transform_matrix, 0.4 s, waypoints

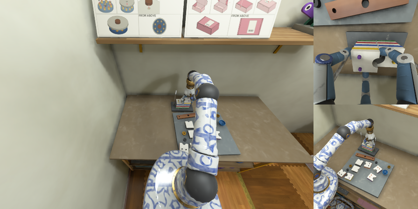R 664 -107 101, -1 -5 -100, 49 87 -5, 64, tips 0 -42 147, 36 20 147, -33 19 146. Base. Camera 18 152 776, 66 1 -75, 1 -100 0
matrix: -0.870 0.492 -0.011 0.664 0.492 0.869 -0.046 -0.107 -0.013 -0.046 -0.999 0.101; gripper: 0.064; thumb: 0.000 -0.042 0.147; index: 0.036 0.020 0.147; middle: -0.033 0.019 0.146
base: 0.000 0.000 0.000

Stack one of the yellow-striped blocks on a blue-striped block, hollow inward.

matrix: -0.870 0.492 -0.011 0.664 0.492 0.869 -0.047 -0.107 -0.014 -0.046 -0.999 0.101; gripper: 0.075; thumb: 0.000 -0.047 0.147; index: 0.041 0.023 0.147; middle: -0.037 0.021 0.146
